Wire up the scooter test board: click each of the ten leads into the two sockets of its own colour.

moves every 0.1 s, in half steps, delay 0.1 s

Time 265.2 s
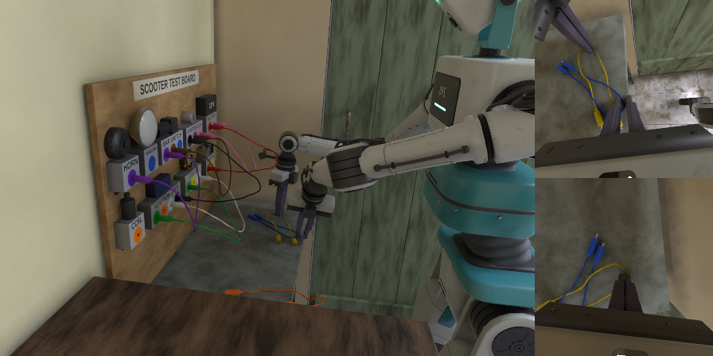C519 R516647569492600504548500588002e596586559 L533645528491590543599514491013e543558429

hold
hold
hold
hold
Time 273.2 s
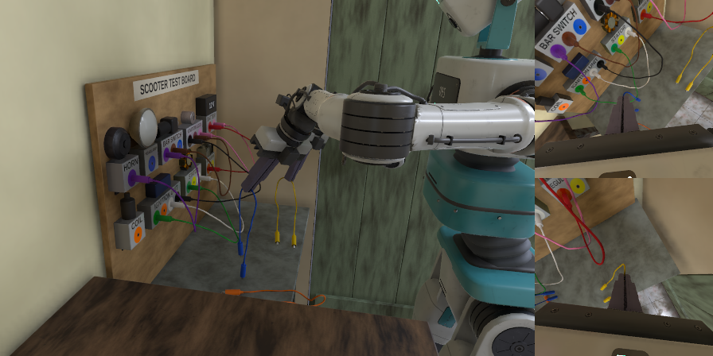C519 R522603547458591505569528567002e607585567 L494586471450580532575522562002e536527374

R488440437491524526500e481492499 L552552541498500494500
R482448432491524528500e468512470 L557564544500500492500
R469454432493524527500e457518454 L562566548500500492500
R456462436493524525500 L567562551500500492500
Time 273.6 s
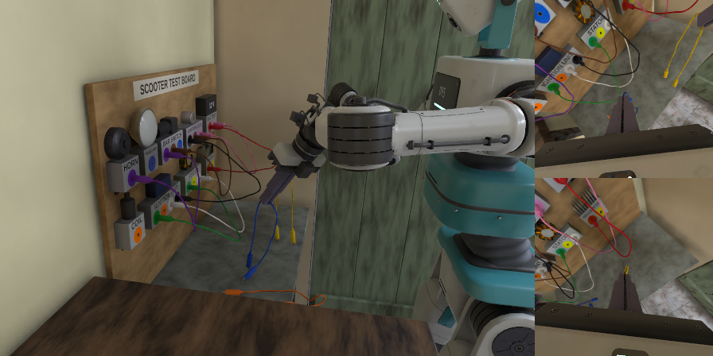C519 R518591532442581510573546551002e600585563 L506599480454583532576519562002e533534385

R438474454493522525500 L570556554499500490500
R424484470495522525500 L573554556499500490500
R423492485496518522500 L573554556497500490500
R430496496495514518500 L568558553497500490500e506534571
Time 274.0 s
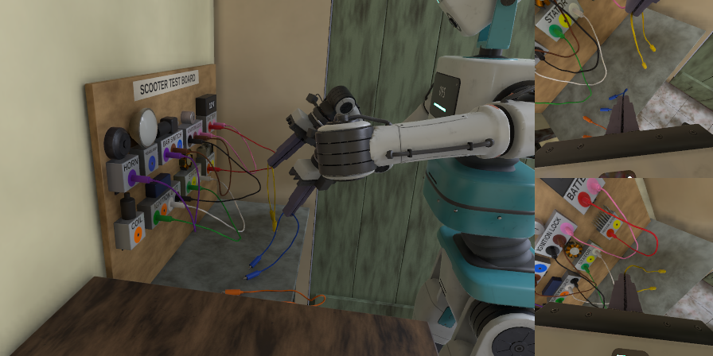C519 R503587524431570517571560537002e592587552 L522612493460587530577514562002e533543400

R440500501496512514500 L565566550500502492500
R452500500497510511500 L562572548500502492500
R465500500498506509500 L557578544500500492500
R475500501500504506500e493496498 L551578539500500492500
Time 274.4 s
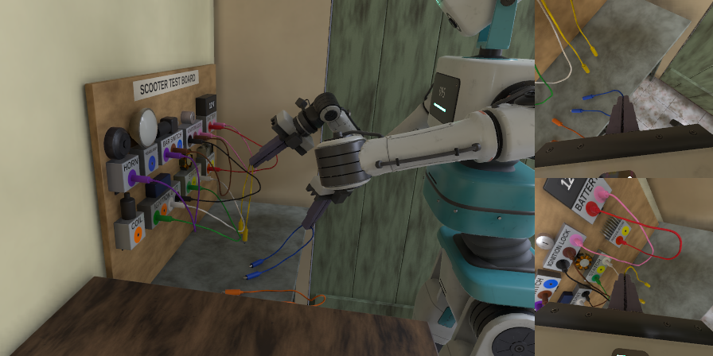C519 R492586524427565521568567530002e589587548 L536628503466590529578509562002e536553413

R486500502 L543576531500500492500
R496500501 L535570525500500494500e524536532
L527558519
L517542514499502498500
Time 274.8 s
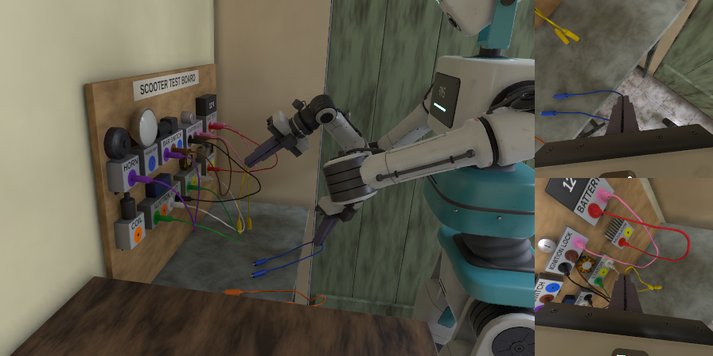C519 R490586524426564522567568529002e588587548 L544643509470591528578506562002e542562421

L509524508
hold
hold
hold
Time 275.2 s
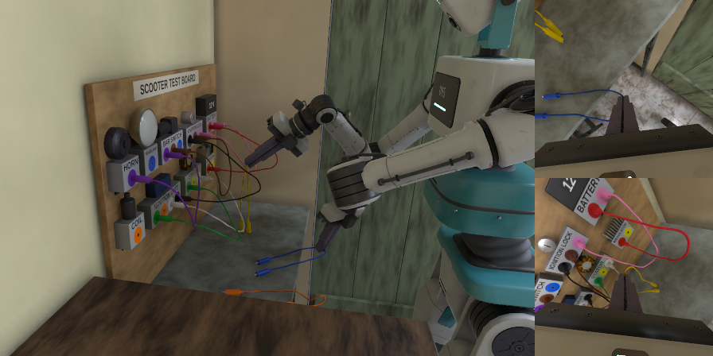C519 R490586524426564522567568529002e588587548 L545646510471591528579506561002e543563422

hold
hold
hold
hold
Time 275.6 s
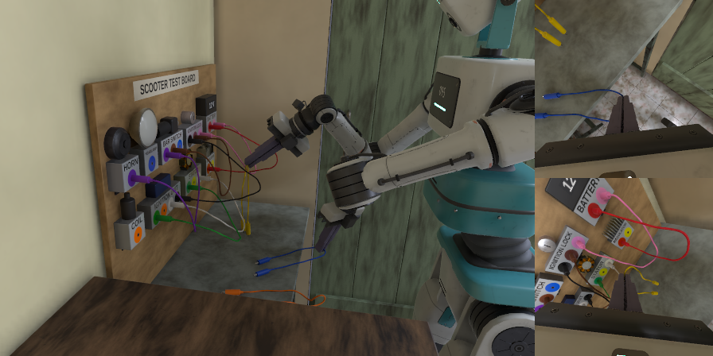C519 R490586524426564522567568529002e588587548 L545646510471591528579506561002e543563422

hold
hold
hold
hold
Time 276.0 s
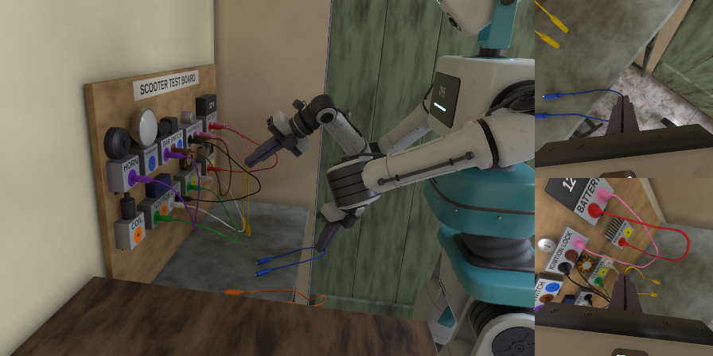C519 R490586524426564522567568529002e588587548 L545646510471591528579506561002e543563422

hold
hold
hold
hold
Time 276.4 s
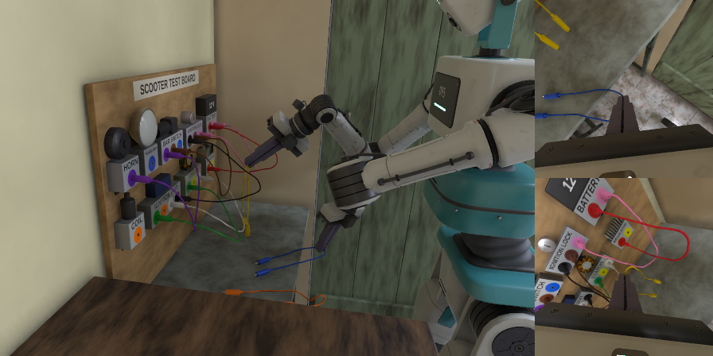C519 R490586524426564522567568529002e588587548 L545646510471591528579506561002e543563422

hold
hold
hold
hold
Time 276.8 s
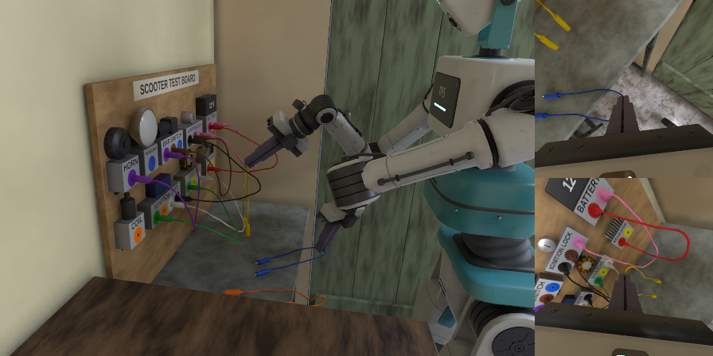C519 R490586524426564522567568529002e588587548 L545646510471591528579506561002e543563422

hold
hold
L500500500500498500520
hold
hold
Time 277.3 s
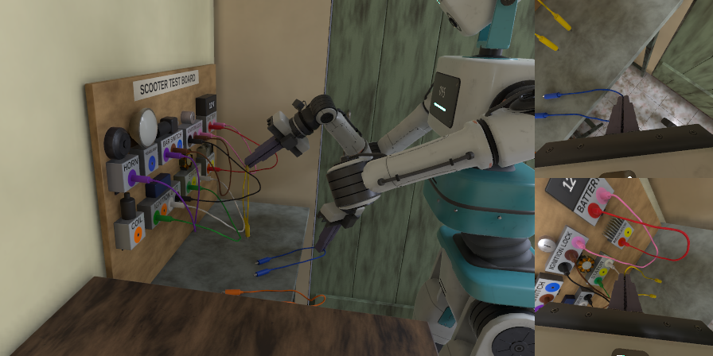C519 R490586524426564522567568529002e588587548 L545646510471591528578506562002e543563422

hold
hold
hold
L500494500
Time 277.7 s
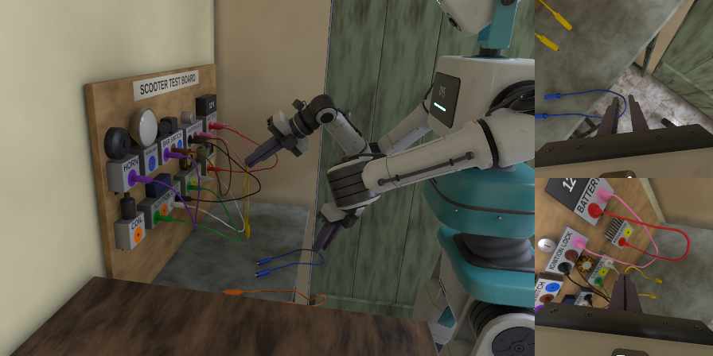C519 R490586524426564522567568529002e588587548 L545646510471591528578506562022e543563422

L500478500
L499464498
L500452500
L500448500e485470498
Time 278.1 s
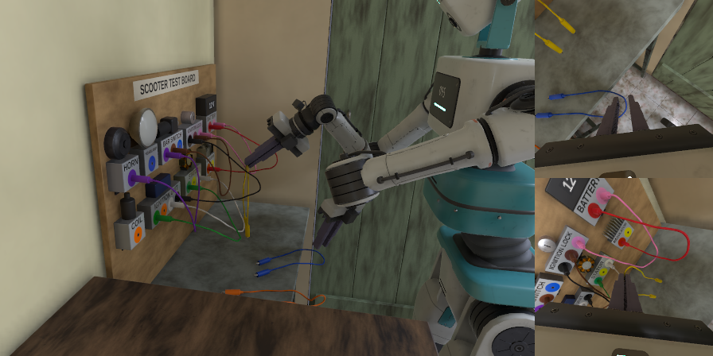C519 R490586524426564522567568529002e588587548 L545641510471591528578506562022e542560421

L500452500
R504504499 L495462491502498499500
R518512497499500498500 L483476472508494500500
R536524494498500494500 L470484448513488502500
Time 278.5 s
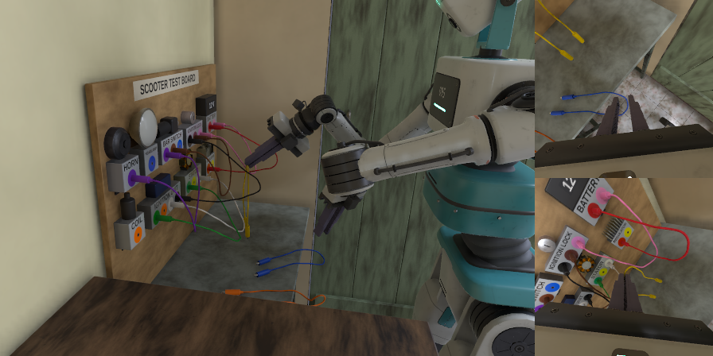C519 R491587524426564521567568529002e589588548 L544631509471591529578505563022e538556417

R552536491499500490500 L463486432520484503500
R564546489499500488500 L458484423524480503500e493504383
R575556486497500484500 L456482421526478503500e504504380
R585560483497500482500 L459484425526478503500e515506383
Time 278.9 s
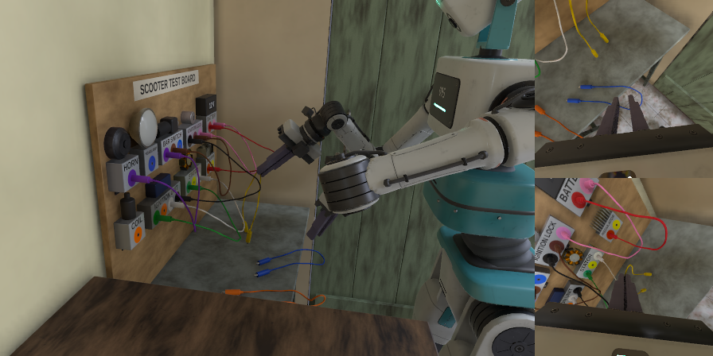C519 R503596522431569520572563529002e598592549 L535627493464585539569496573022e537557393

R593560483496502480500 L462484428524480503500e522504391
R597558484498502478500 L464486436520484503500
R595560484497500476500e549516504 L473490452513488502500
R591566483495500476500e554512505 L482494468507492502500
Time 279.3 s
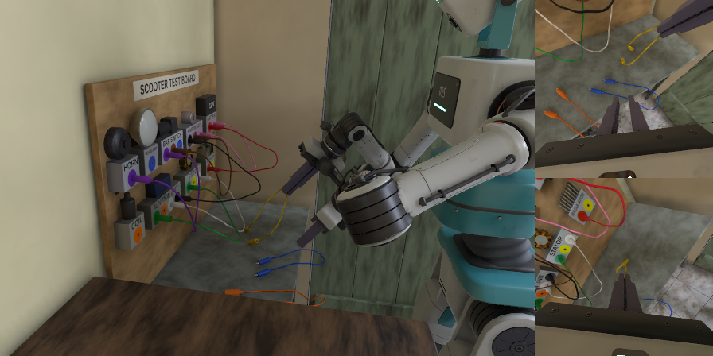C519 R524609518442579519581553527002e609597550 L527624478457577547558484580022e542558372

R585574485496500478500e557512504 L492496486
R579578485496500478500e559512503
R574584489496500480500e559508503 L498500501500500500500
R566586489497500482500e555504502
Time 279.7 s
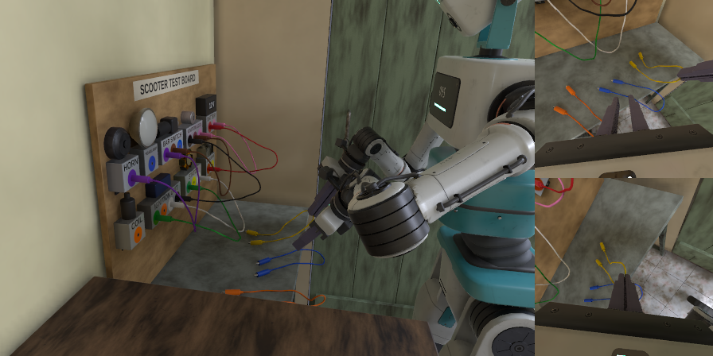C519 R542625515456588516588540525002e623599551 L525623475455575548557483581022e543557370

R553580490497500484500e546500501
R539570492498500486500e535498500
R530560495497500490500e525500501
R520542496498500494500e519500501
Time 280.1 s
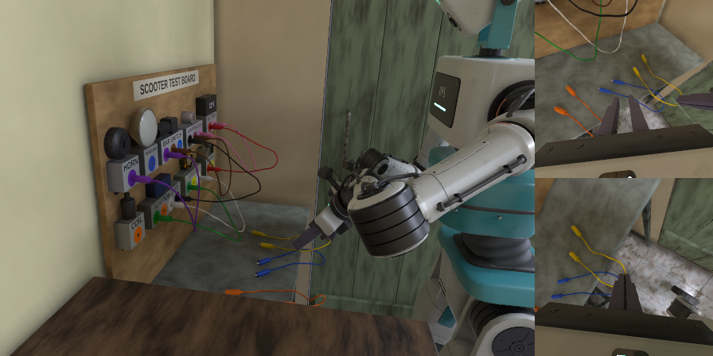C519 R553642513466593515592530525002e631599551 L525623475455575548557483581022e543557370

R510520497
R502504499
hold
hold
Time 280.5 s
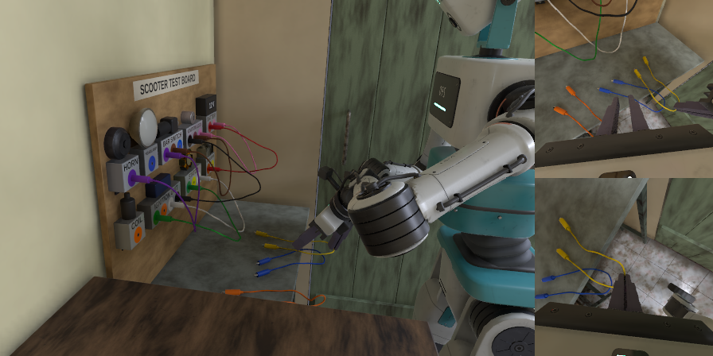C519 R555646513467593514593529525002e633599551 L525623475455575548557483581022e543557370

hold
hold
hold
R500500500500500500520
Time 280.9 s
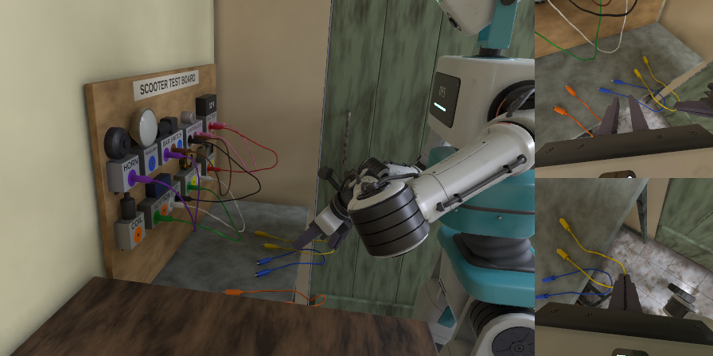C519 R555646513467593514593529525002e633599551 L525623475455575548557483581022e543557370

hold
hold
hold
R500494500
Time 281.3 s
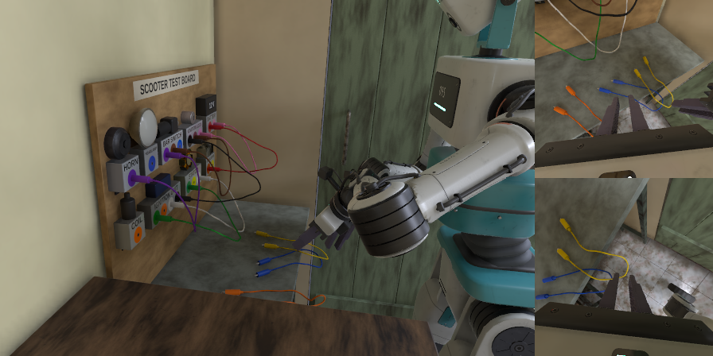C519 R555646513467593514593529525022e633599551 L525623475455575548557483581022e543557370

R500478500
R500462500
R500452500
R499450498
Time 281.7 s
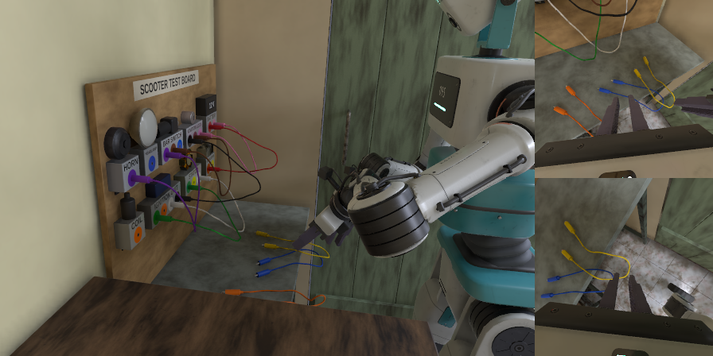C519 R555640513467593514593529525022e631599551 L525623475455575548557483581022e543557370

R500454500
R500464500e477500499
R500482500
hold
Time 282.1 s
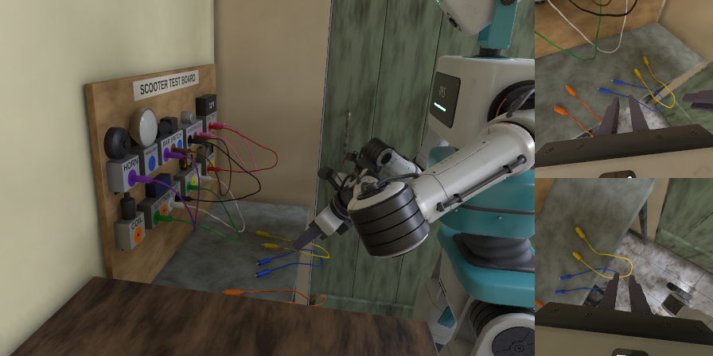C519 R555631513467593514592529525022e627600550 L525623475455575548557483581022e543557370

hold
R485498492502494501500 L493504492500494500503
R470494482504486505500 L486508481498486501500
R455490474505478509500 L477514473496480501500
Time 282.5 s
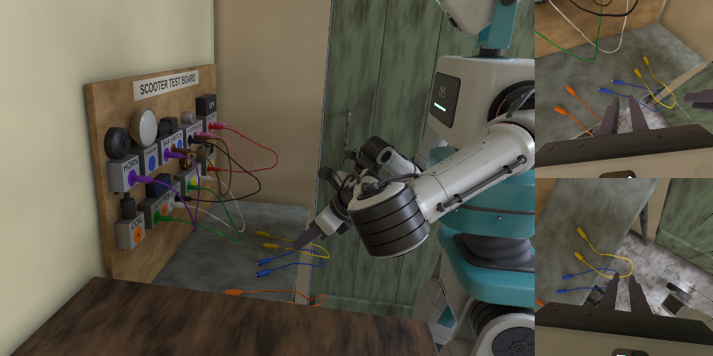C519 R552631512466593514591529528022e624600549 L524624474454576546554483582022e544558370

R447488470505472511500 L473514471496474501500
R443486469506468513500 L473516466494470500500
R442486467506466513500 L473516464494468500500e499512517
R444488466506466513500 L471514467494466502500
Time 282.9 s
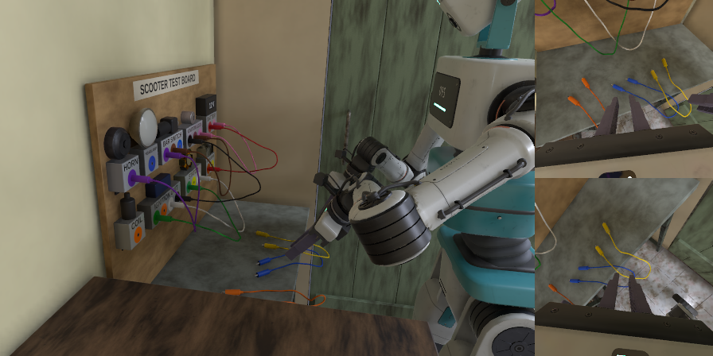C519 R541628505456589510580535548022e616598549 L519627467445577533536486592025e544561372

R447488468505466515500 L471514467494466502500
R449486469505464515500 L474516468494466500500
R450486471506464515500e473482521 L474516468494466500500
R450488471506466515500 L474514468494466502500
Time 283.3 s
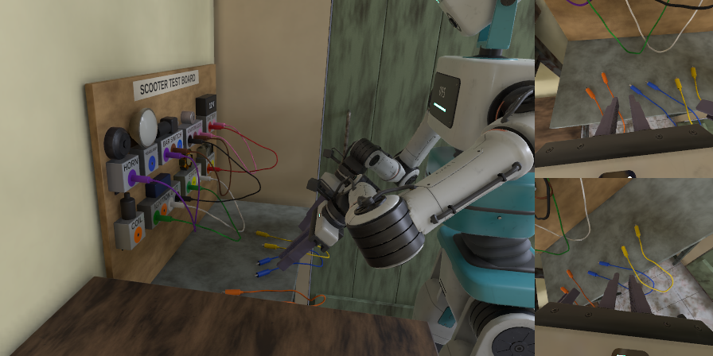C519 R529625498445584500560539569022e610596552 L513630460439578514511490599025e545566377

R449488469506466513500 L474514468494466502500
R449488469506464513500 L474514468494466500500e498510530
R445488468506464515500 L473514466494466500500e496506528
R442488467506466515500 L471514465492466502500
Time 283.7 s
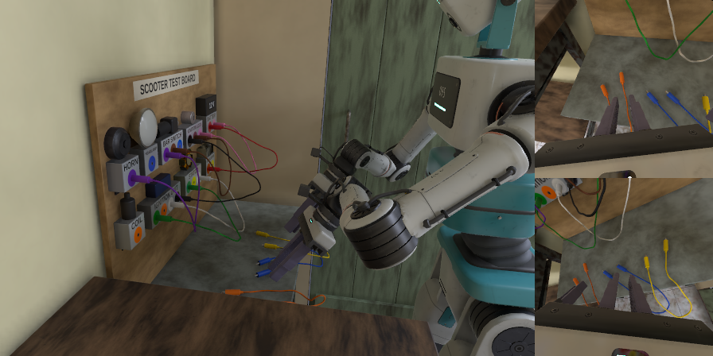C519 R517622491438578489536540584022e604592555 L507634452438578494485495599025e544568383

R442486465506466513500 L470516463494468502500
R442484465506468513500 L471516465496470501500
R442484465505472511500 L473516466496474501500
R452488471502482508500 L476514469496484501500
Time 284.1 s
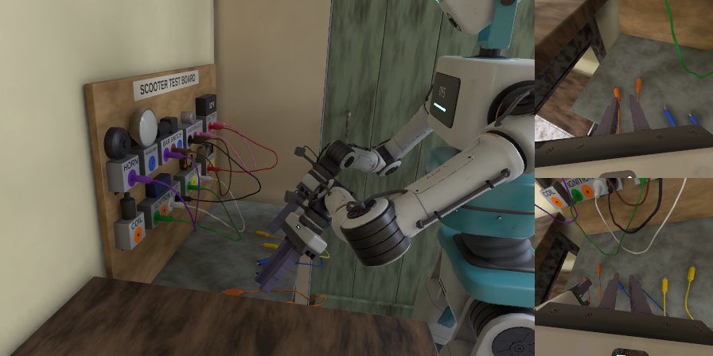C519 R504620484435572477510538592022e595588554 L500637444441577476461499592025e545571387

R462490478 L480510475
R480494487 L487506485
hold
L500500500500500500500
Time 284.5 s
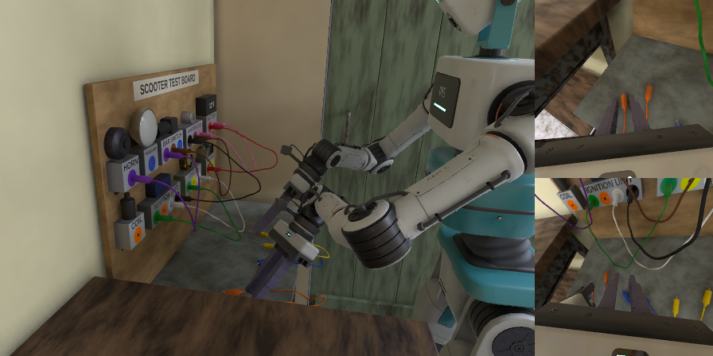C519 R498618479435571474504537593022e591587551 L497639440442577473457500590025e545571386

hold
hold
L496506499
L493514498499502502500
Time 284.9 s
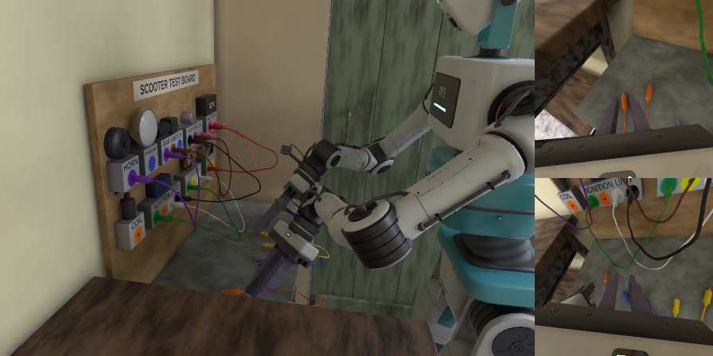C519 R498618480434571474504537593022e591587551 L496640440442577472457500590025e545571386

L495520497
L498522499
L499520498e501500502
L500516500
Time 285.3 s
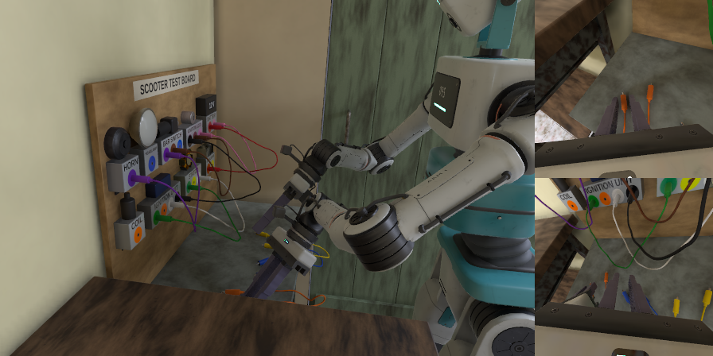C519 R498618480434571474504537593022e591587551 L496644439441576472458500591025e546572386

L498508501
hold
hold
L500502500500500500475
hold
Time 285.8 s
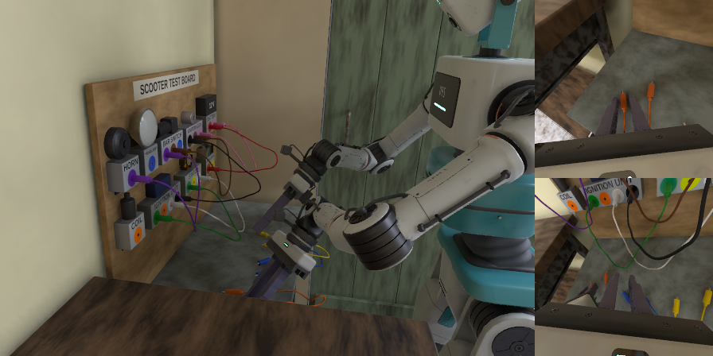C519 R498618480434571474504537593022e591587551 L495645439441576472458500591025e546572387

hold
hold
hold
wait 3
L501492498504504499500
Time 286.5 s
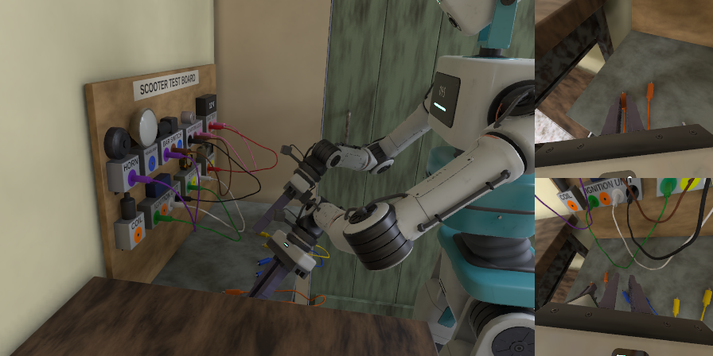C519 R498618480434571474504537593022e591587551 L495645439441576473458500591012e546572387

L501484498509508502500
L501478498516512504500
R499502498 L505476496520516504500
R497508484505498503500 L506476492525520505500
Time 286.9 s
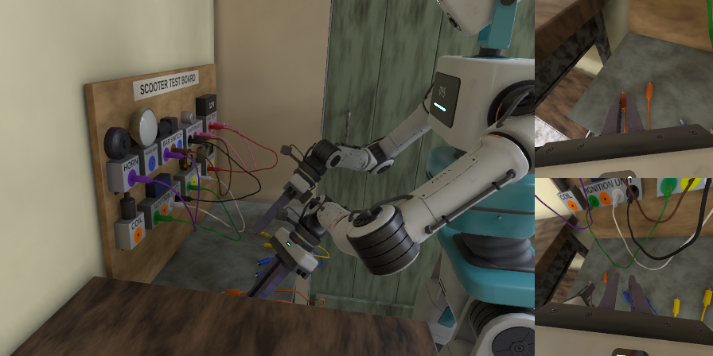C519 R498618480434571474504537593022e591587551 L496642439438577484465491593012e547569376

R496518466511496503500 L509478489525522505500
R494528445519496507500e475506451 L512482486526522505500
R490536432524494510500 L514484485527522507500
R486544425529492512500 L516486483525520505500
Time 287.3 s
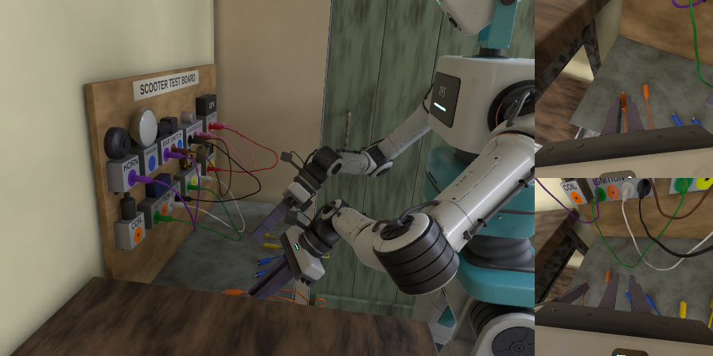C519 R496623471432571480500528596022e586589541 L498637436434575509481472594012e555564357

R480548427533490513500 L516490483520516504500
R471550438531490512500 L512492484516512504500
R463550453524492510500 L512494486511508501500
R465542473514496506500 L508496491504504501500
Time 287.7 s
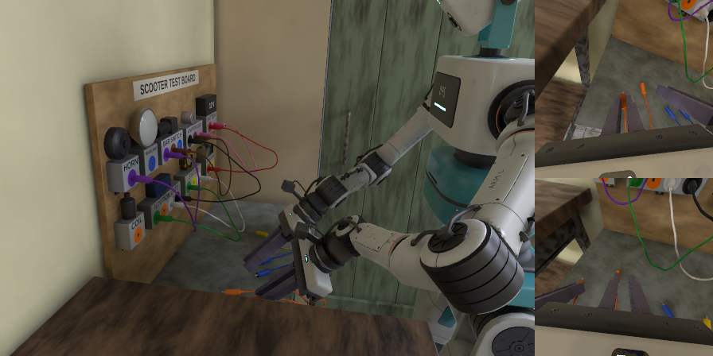C519 R491633456427568491492505600022e581589523 L502635432434570526493459591012e563560346

R471530488 L501498498
R482516497
R494504500500500500500
hold
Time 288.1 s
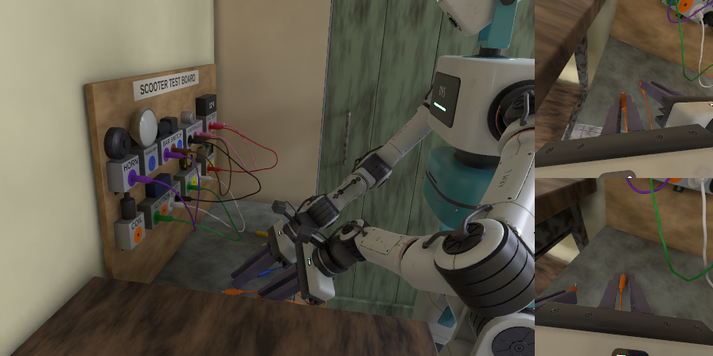C519 R486639453426567493491500600022e580588518 L502634432434569528494458590012e563559345

hold
R496508501
R492516500
R493520498
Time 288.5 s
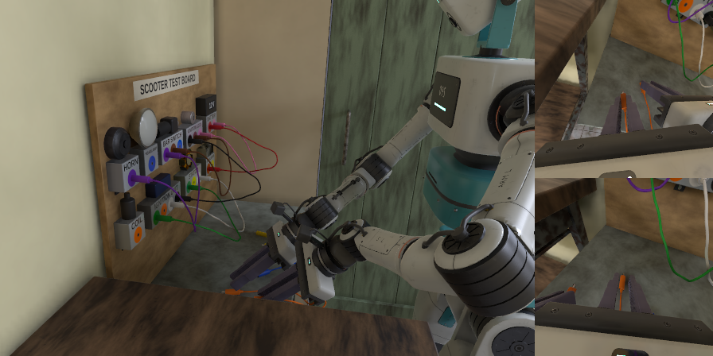C519 R485640453426567493491500600022e580588518 L502634432434569528494458590012e563559345

R495522497e496498495
R498522499
R498516499
R500510500
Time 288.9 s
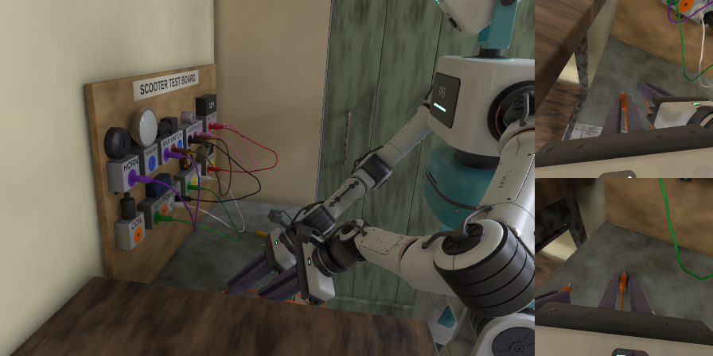C519 R484645453426567493491500600022e579587516 L502634432434569528494458590012e563559345

R500504500500498500503
R500504500500500500503
R500504500500500500478
R501504498
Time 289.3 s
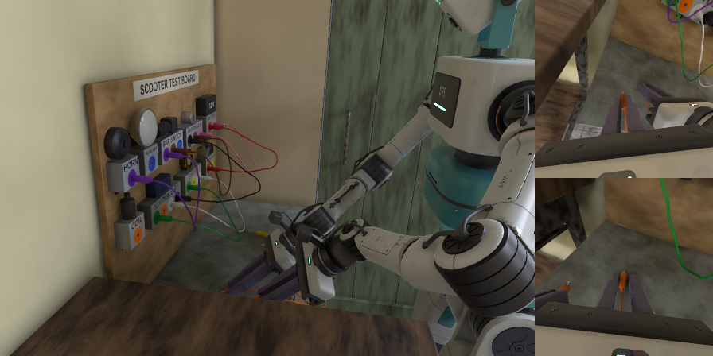C519 R484645453425566493490500600025e579588516 L502634432434569528494458590012e563559345

hold
hold
hold
hold
hold
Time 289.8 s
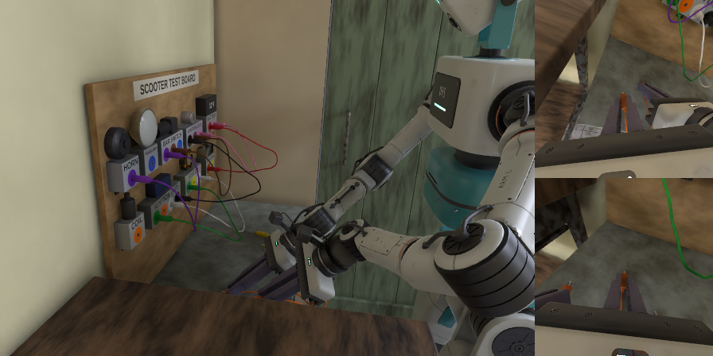C519 R484645452425566492490500600012e580588516 L502634432434569528494458590012e563559345

hold
R501486504 L495484497e494484495
R503466503499502498500 L490464495498502501500
R516442497498504499500 L483444492498506499500
R532430495494506500500 L478428490496506501500
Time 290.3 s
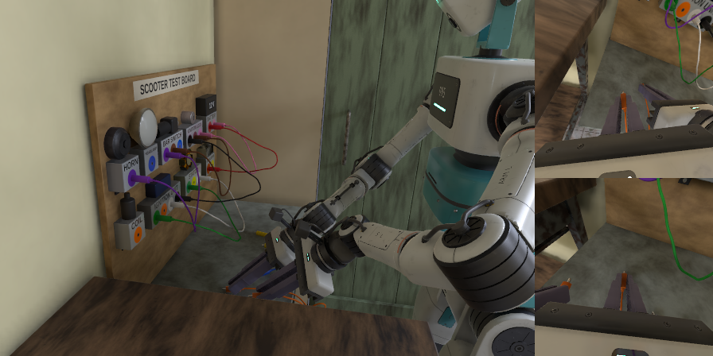C519 R485640453426567493491501600012e579587518 L501629431434570528495459591012e563554343

R545426497492508500500e507506523 L475416487495508504500
R547422503492510500500e506504521 L473408487495510506500
R532414509490510501500e501498516 L465406487496510507500
R515406514490510501500e493492511 L457412490497510509500
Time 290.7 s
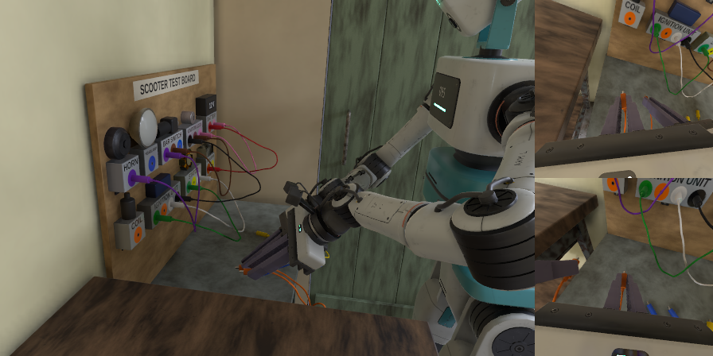C519 R494623452425566493497507600012e580588523 L495610428434568530502462592012e564544338

R503402518490512501500e485486505 L439432497496510507500
R492404521488512501500e480482502 L420454503493510506500
R465420523488512501500 L409478510492510502500
R438440525490510501500 L405498516493508498500
